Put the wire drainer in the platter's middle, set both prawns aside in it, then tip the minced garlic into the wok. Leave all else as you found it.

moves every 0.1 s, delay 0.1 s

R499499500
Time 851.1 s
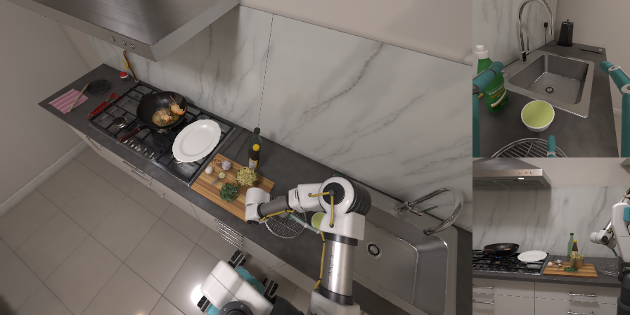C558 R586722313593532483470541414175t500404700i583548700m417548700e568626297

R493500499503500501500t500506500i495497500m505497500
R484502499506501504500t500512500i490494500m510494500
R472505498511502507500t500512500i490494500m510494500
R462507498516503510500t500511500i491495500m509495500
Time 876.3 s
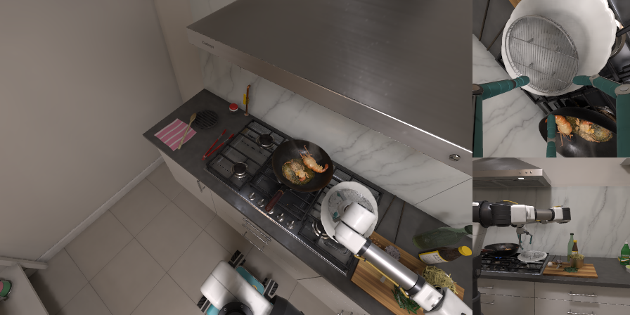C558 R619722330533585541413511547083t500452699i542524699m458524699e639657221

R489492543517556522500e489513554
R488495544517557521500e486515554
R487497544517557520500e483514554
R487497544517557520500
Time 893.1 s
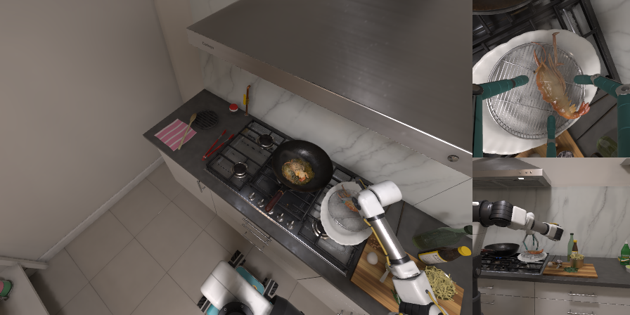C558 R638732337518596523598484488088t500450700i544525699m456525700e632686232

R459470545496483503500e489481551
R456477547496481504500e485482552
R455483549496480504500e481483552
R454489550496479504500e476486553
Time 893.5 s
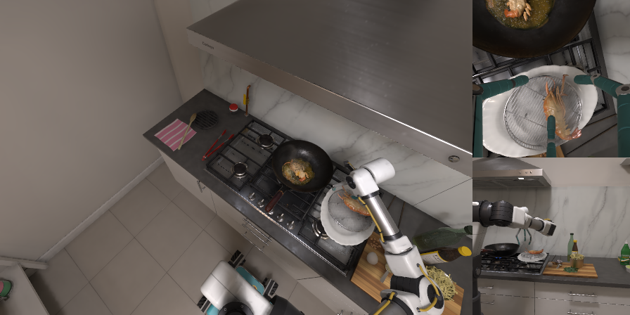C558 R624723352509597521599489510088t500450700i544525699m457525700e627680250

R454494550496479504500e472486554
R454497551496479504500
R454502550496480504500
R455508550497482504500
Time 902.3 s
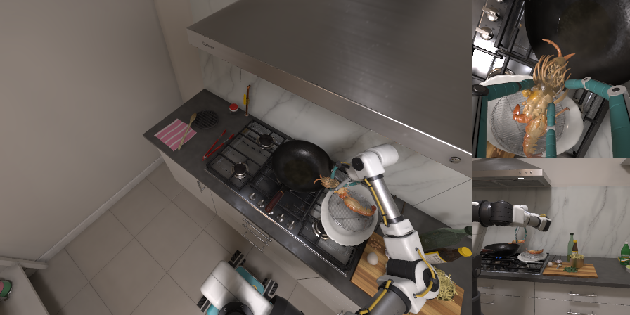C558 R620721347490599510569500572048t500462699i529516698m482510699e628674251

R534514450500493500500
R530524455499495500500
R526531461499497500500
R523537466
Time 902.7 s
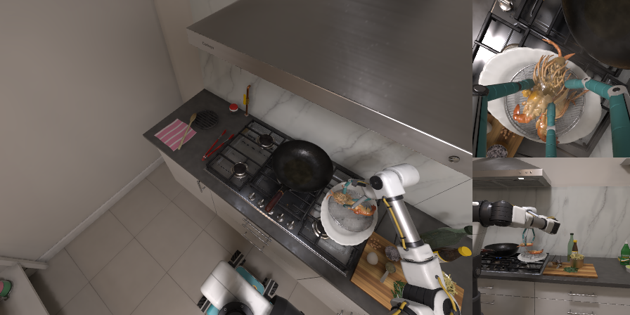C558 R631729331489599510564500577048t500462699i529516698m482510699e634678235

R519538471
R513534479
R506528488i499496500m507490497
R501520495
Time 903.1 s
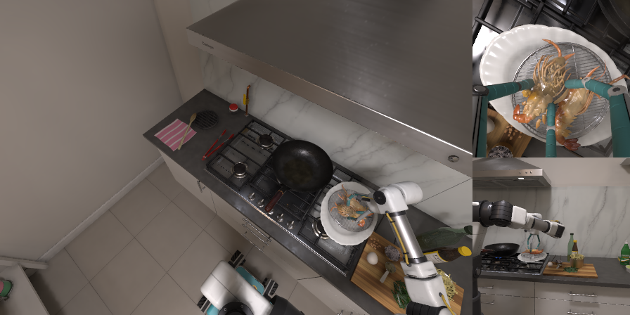C558 R636741324489599509564500577048t500462699i530516698m482510699e634683227

R499514499
R498508500
Rt499513498i498495499
R498500500
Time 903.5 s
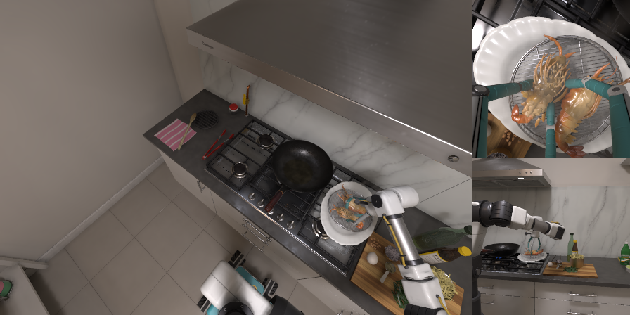C558 R637745323489599509564500577046t500465698i530516699m483509699e634685226

hold
Rt499508499i497495499m507492497
hold
Rt499509499
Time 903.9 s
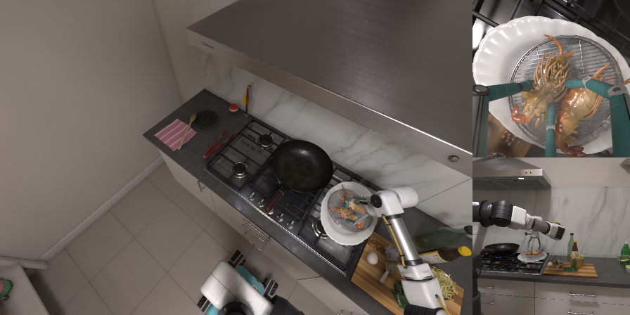C558 R637745323489599509564500577046t500465699i531516698m483509698e634685226

Rt499510498
R498498501
hold
hold
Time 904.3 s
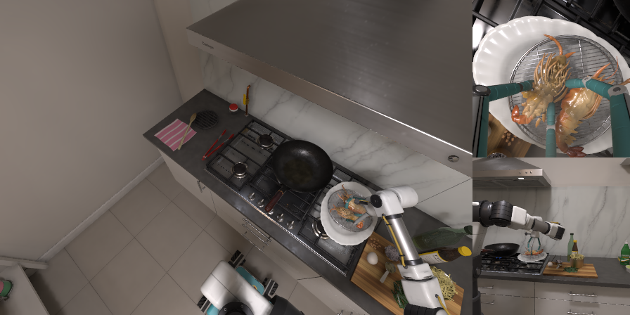C558 R637745323489599509564500577046t500466698i531516698m483509698e634685226

hold
Rt500506499i497496499m505493498
Rt500502500i499499500m502498500
Rt500499500i501500500m499500500
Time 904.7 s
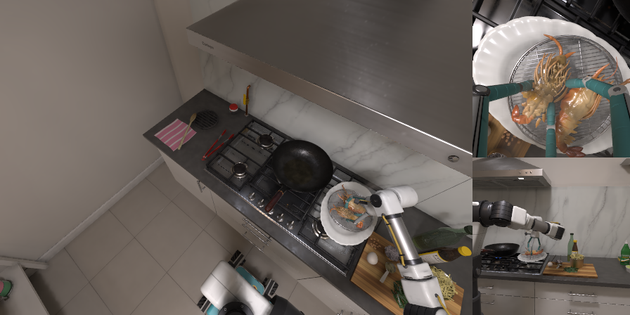C558 R637745324489599509564500577046t500465699i531516698m483510699e634685226

Rt500499500i502501500m499501500
Rt500498500m498501500
Rt500498500i503502500m498501500
Rt500495500i505503500m494503499
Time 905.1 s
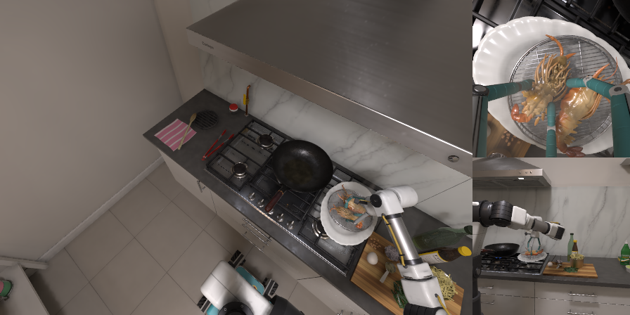C558 R637745324489599509564500577052t500462699i533517698m481512699e634685226

Rt500488500i509506501m484509500
Rt500488501i507505501m482510501
Rt500494501i502503501
R498497499t500502500i499500500m494503500
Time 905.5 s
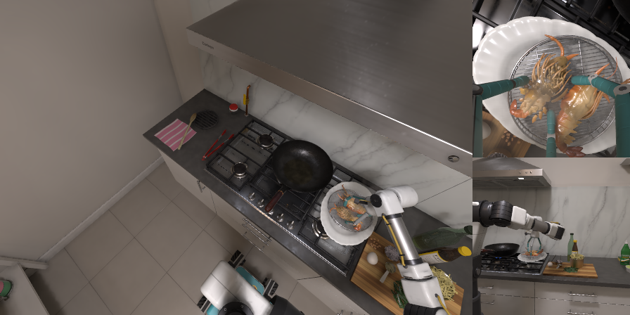C558 R637745324489599509564500577080t500450700i541523700m463521700e634685226

R498488499501501500500t500505500
R499477498502502500500e504490493
R502466492505505499500e507486481
R506460484508509499500
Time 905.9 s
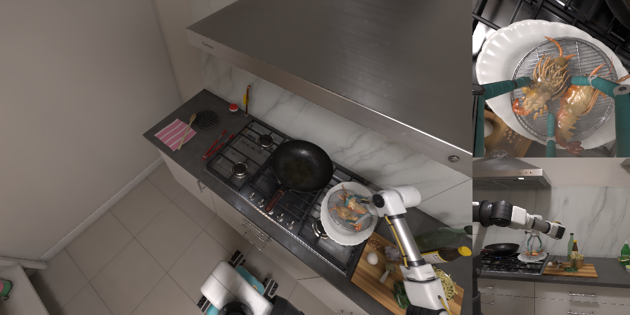C558 R637739323490599512566498575078t500455700i540523699m461522699e635682224

R511467474512512499500
R515477467514514498500
R518489462515515498500
R518493461515516498500
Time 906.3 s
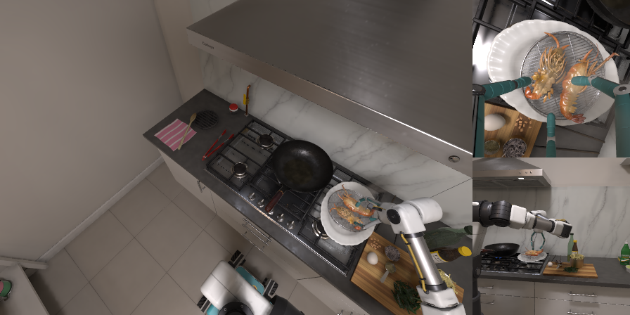C558 R643730314495596528577486563078t500455700i540523699m461522699e637680205

R518496460515516499500
R518497460515516499500
R519499459515516498500
R520502457515516498500
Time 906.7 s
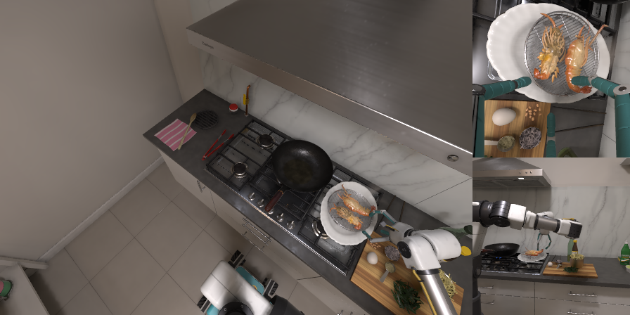C558 R650729302504590544587475543078t500455700i540523699m461522699e633675180

R521506455515516498500
R522510453515516498500
R523515451515515498500
R524520450515515498500
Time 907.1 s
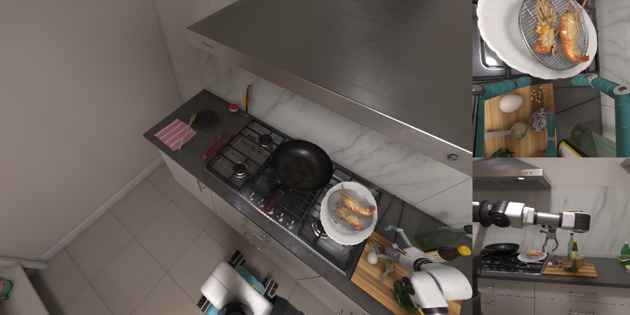C558 R659732288516580558592467521078t500455700i540523699m461522699e624661158

R525524449514514498500
R524526451513512498500
R520525457511510499500
R515522465509507499500
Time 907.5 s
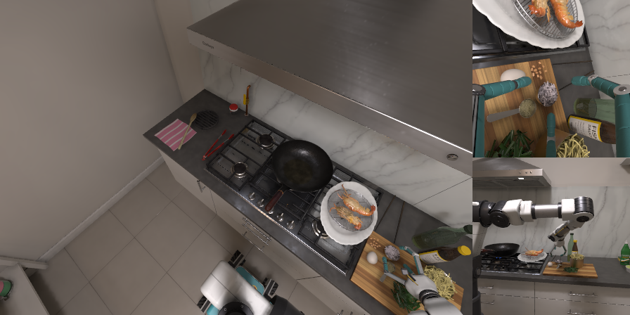C558 R669740271527570566593463501078t500455700i540523699m461522699e617649148

R507514478506504500500
R502507489503502500500
hold
hold
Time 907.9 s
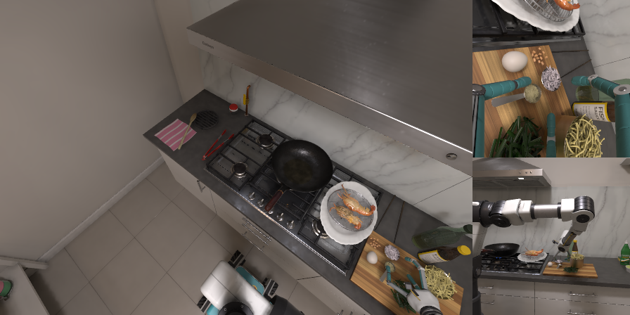C558 R672744266530567568593463495078t500455700i540523699m461522699e614650146

hold
hold
R499506502t500505500i496498500m504498500
R499514504
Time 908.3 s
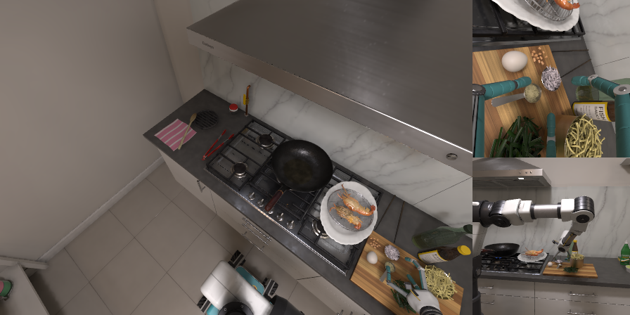C558 R672744266530567568593463495076t500456700i539522699m462522699e614651146

R500524507t500505500i496498500m504498500
R500530508499501500500
R501529508t500508499i491495499m509495499
R501524508t500502500i498499500m502499500
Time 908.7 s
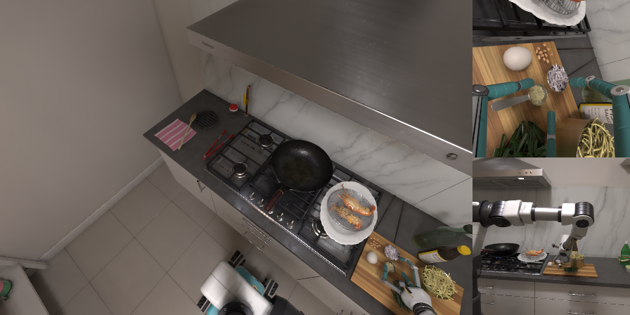C558 R672754268531567567593463495063t500463699i533519699m467519699e617658149

R501517506500500499500t500499500
R500511504
R499505502
hold
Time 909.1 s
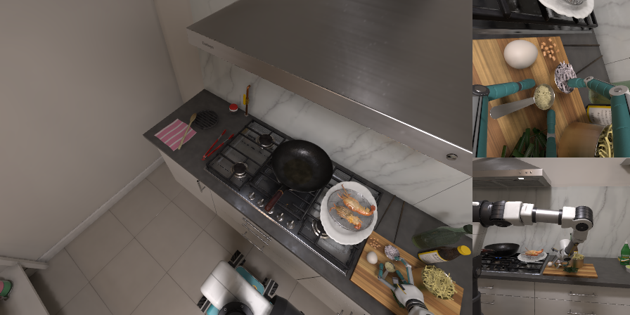C558 R673760270531567567593462495063t500462699i533519699m467519699e620661152

hold
hold
hold
hold
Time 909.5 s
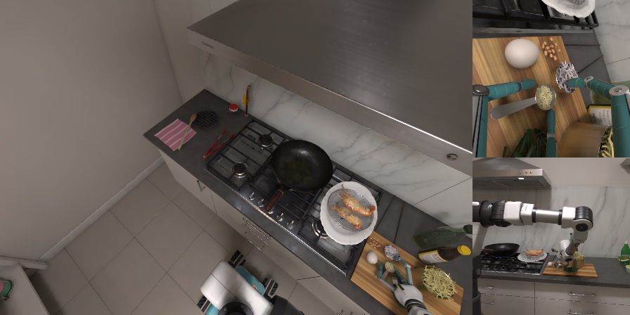C558 R673760270531567567593463495063t500462699i533519699m467519699e620661152

hold
Rt500507500m507496500
hold
Rm506496500
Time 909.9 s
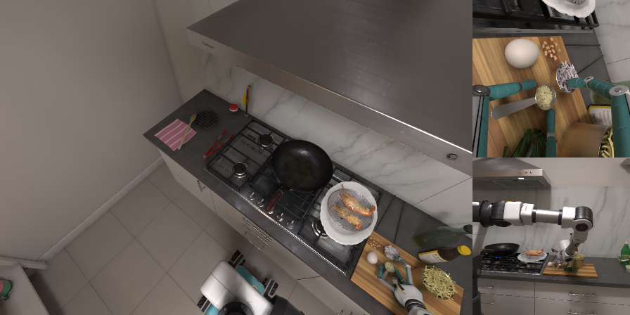C558 R673760270531567567593463495055t500468699i533519699m472516700e620661152

hold
Rm502499500
Rt500502500m503499500
Rt500503500m504498500
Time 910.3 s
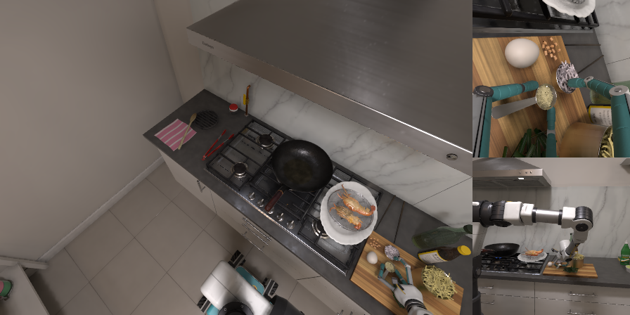C558 R673760270531567567593463495053t500469699i533519699m474515700e620661152

Rt500504500m504497499
Rt500504500
Rm503496499
Rm503495499
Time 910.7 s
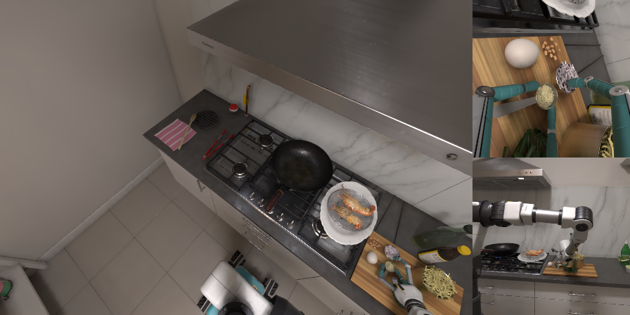C558 R673760270531567567593463495052t500470700i533519699m475515700e620661152

Rm502494498
hold
hold
hold
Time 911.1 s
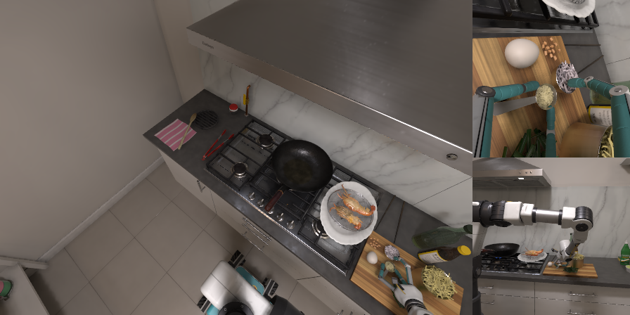C558 R673760270531567567593463495052t500470700i533519699m474514699e620661152

hold
hold
hold
hold
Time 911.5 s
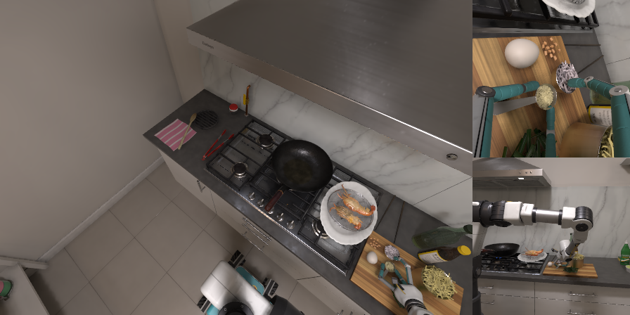C558 R673760270531567567593463495052t500470700i533519699m474514699e620661152

R499492501
R499487501
R499480501
R498474501
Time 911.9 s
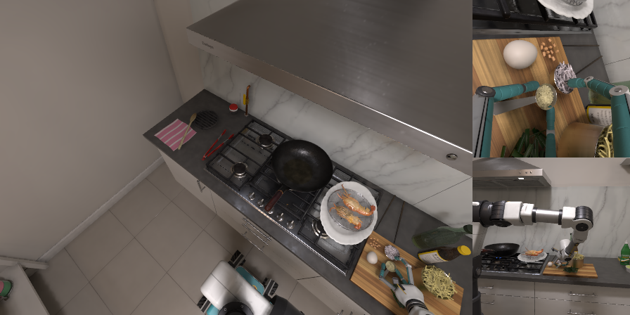C558 R673757270531567568593463495052t500470700i533519699m474514699e619660151

R498468500
R498465500
R498468500
R498473500e494491493
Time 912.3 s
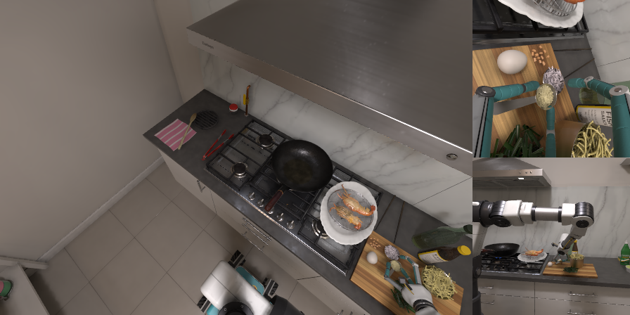C558 R673747270531567568593463495052t500470700i533519699m474514699e617655148

R498483500
hold
R498497500
hold
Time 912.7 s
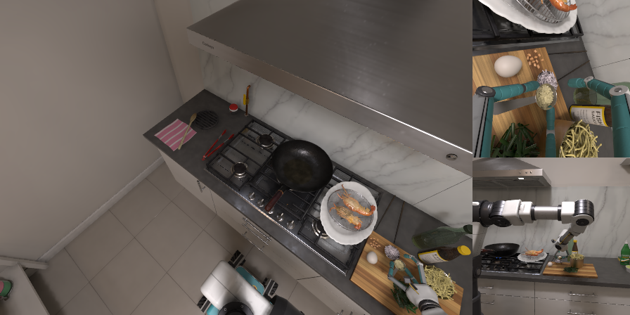C558 R673743270531567567593463495052t500470700i533519699m474514699e616654147

hold
hold
R490492509500499500500
R481485519500497500500
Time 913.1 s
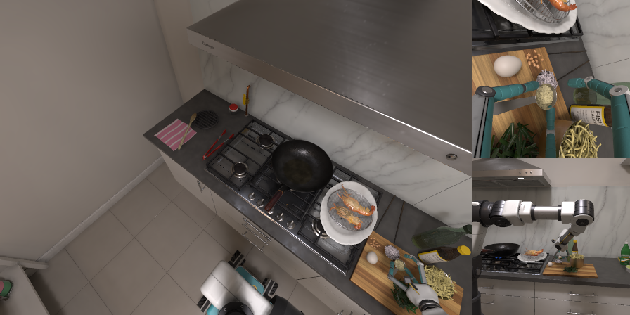C558 R672743271531567567593463495052t500470700i533519699m474514699e616654147

R469476532500496500500
R462472540501494500500
R457469545501494500500
R457469547501493500500
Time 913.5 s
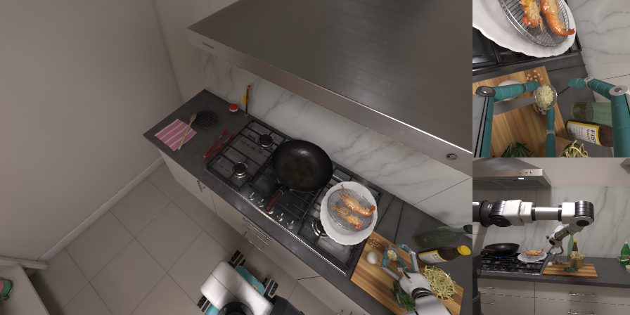C558 R661734283527567570593463500052t500470700i533519699m474514699e618655150

R456470549501493500500
R457473550501493500500
R458476552501493500500
R459479554500493500500
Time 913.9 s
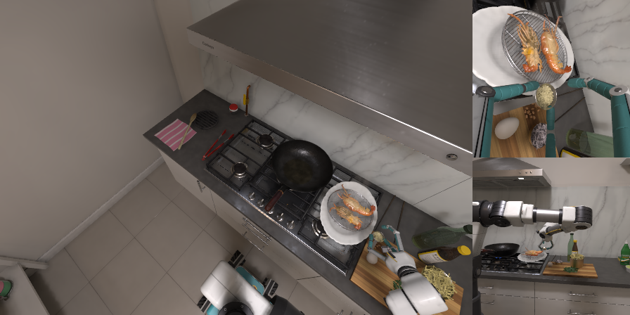C558 R647725300521566572593463507052t500470700i533519699m474514699e624662159

R460482556500493500500
R460485558501493500500e522522551
R461489558501494500500
R462491559501494499500
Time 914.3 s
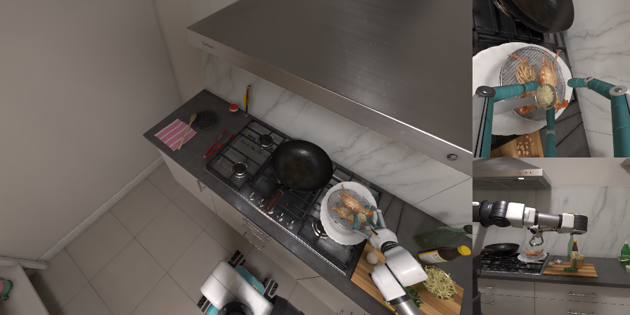C558 R633720320515566574592463514052t500470700i533519699m474514699e632670176

R463493560501494499500
R464494561501493500500
R464494561501493500500
R464495560501493500500e503514562
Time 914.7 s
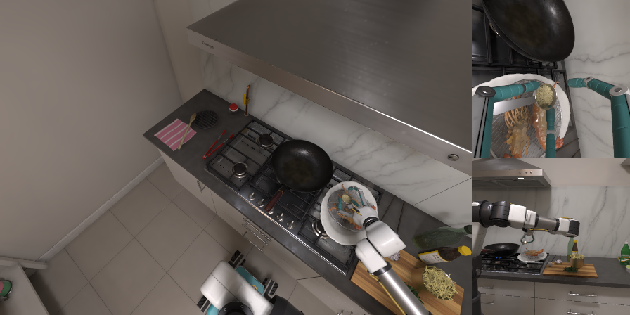C558 R621718340509565575590463521052t500470700i533519699m474514699e637677198

R463495560501494499500e500510563
R463495560501494498500
R462496560502493497500
R462497559502492495500
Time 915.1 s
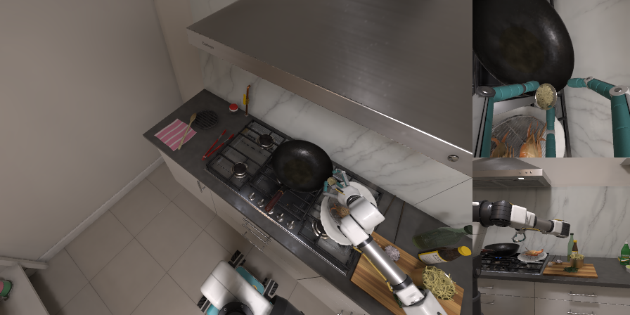C558 R609717361505564576588461528052t500470700i533519699m474514699e636681221

R460499558503492493500e486508558
R460500557503491490500
R460501555504490487500
R462501551504488484500
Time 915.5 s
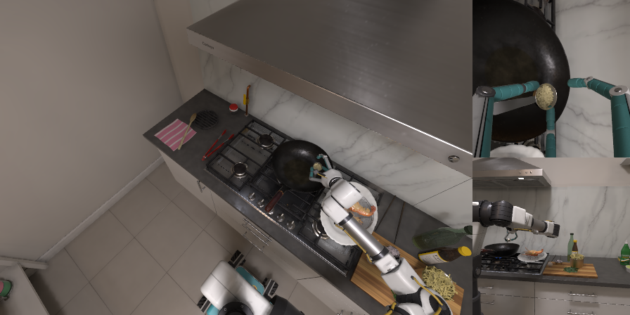C558 R596717380503562579580451535052t500470700i533519699m474514699e630684241

R468501540505487482500e484501537
R475500528505487481500
R484500515505487480500
R490499506505487480500
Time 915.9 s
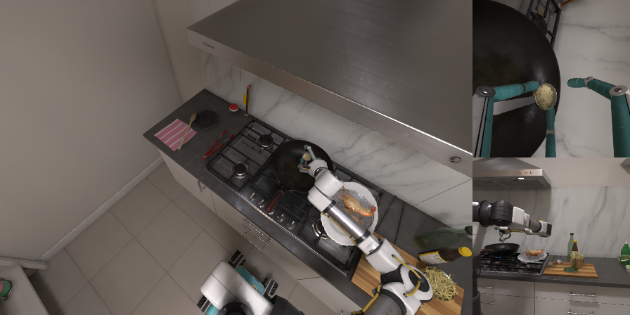C558 R588717392504557582561434543052t500470700i533519699m474514699e626684251

R494500501505487480500
R495499499505487480500
R495500498505487480500
R496500497505488480500e504495494
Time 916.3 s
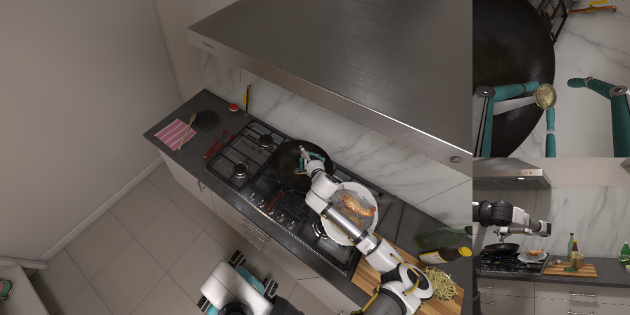C558 R586717392503551586537419547052t500470700i533519699m474514699e627683250

R496500497505488479500
R496500498505489479500
R496500498505489478500
R497501498505490478500
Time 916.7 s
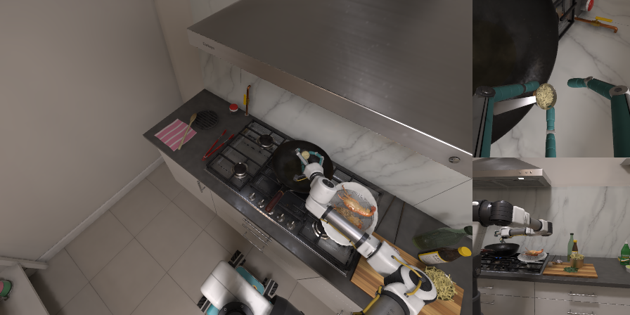C558 R585718392504545589509411545052t500470700i533519699m474514699e628683249

R497501497505490478500
R497501497504490479500
R497501498504490478500
R498501498505490478500
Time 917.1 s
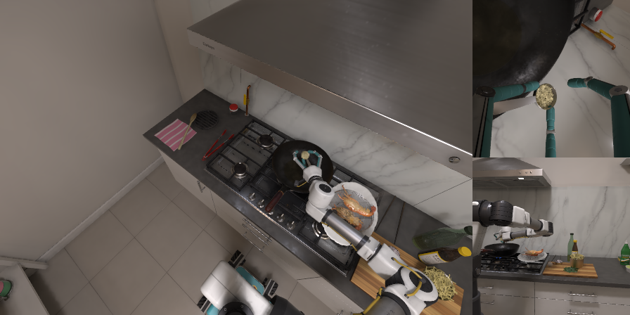C558 R585718391504539592481410539052t500470700i533519699m474514699e628682248

R497501498505491478500e502498497
R498502498505492478500
R498501499505492477500
R498502499504492477500
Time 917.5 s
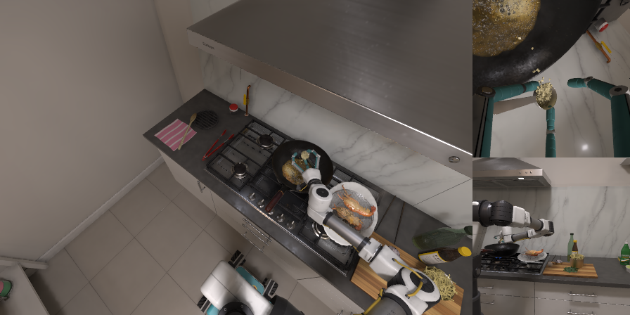C558 R585718391504533594454417531052t500470700i533519699m474513699e629682247

R498502498504492477500
R498501498505493477500
R499501498505493477500
R499502499505494477500e501499499
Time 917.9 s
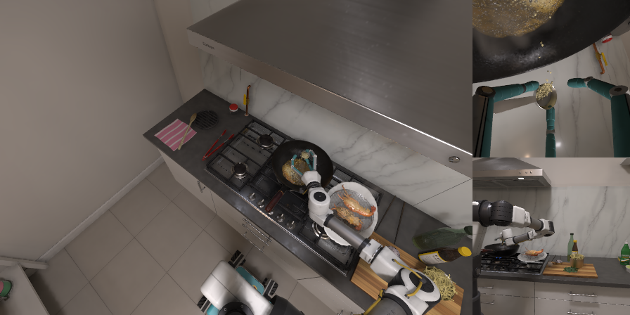C558 R584719391504527596431431522052t500470700i533519699m474513699e629683246

R499502499505494477500
R499502499505495477500
R499501499504495477500
R500501499504495476500
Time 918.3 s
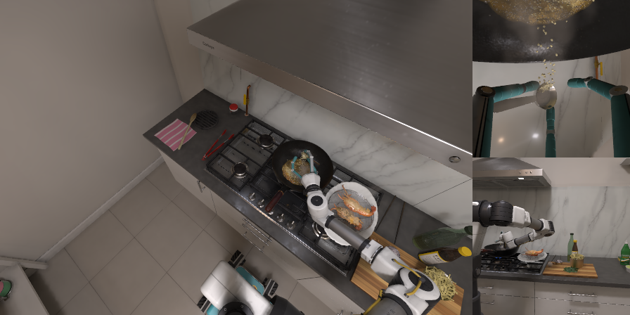C558 R585719390504520598413452513052t500470700i533519699m474513699e629682247

R500500500504496476500
R500501500505496476500e500497502
R500501500505496476500
R501501500505497477500
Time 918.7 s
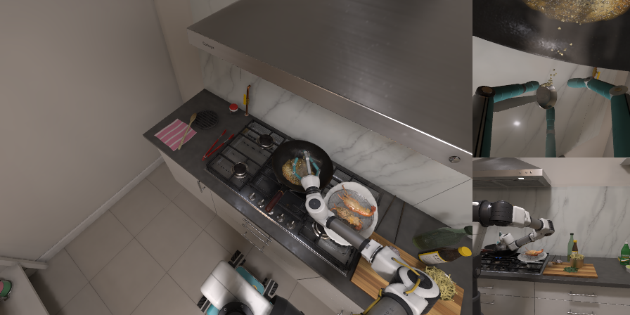C558 R585719391504514599403478507052t500470700i533519699m474513699e629681248

R500501499504497480500
R500500499503498483500
R499499499502499489500
hold
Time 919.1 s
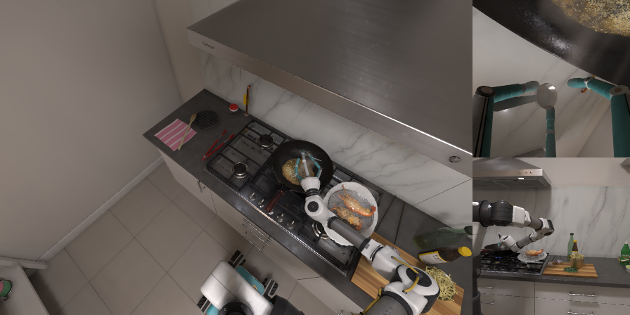C558 R586720390503509600400498504052t500470700i533519699m474513699e628680248

hold
hold
hold
hold
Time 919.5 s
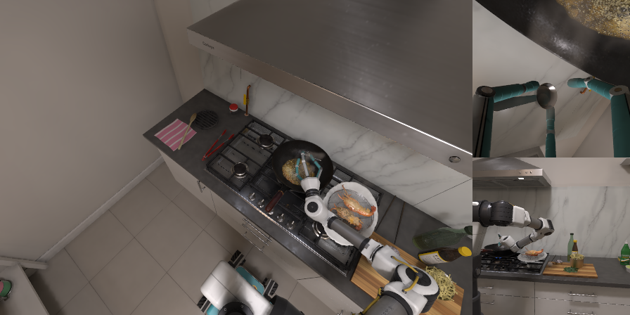C558 R586720390504509600400500504052t500470700i533519699m474513699e628680249

hold
hold
R502497495499501504500
R506496490499503509500e506498488
